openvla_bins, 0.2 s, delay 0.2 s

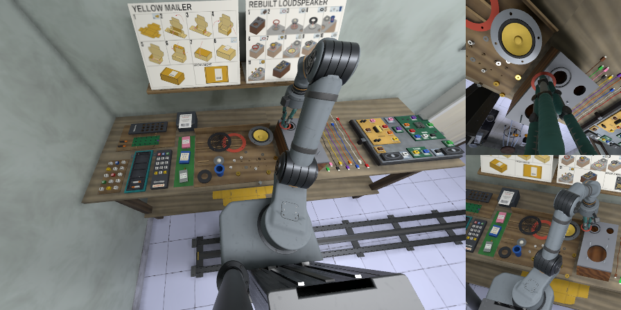R 279 -168 823, 0 54 84, 6 -84 53, 20. Base. Camera 1613, 0 -53 -85

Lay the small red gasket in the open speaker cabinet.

135 126 135 128 128 128 40 128 128 128
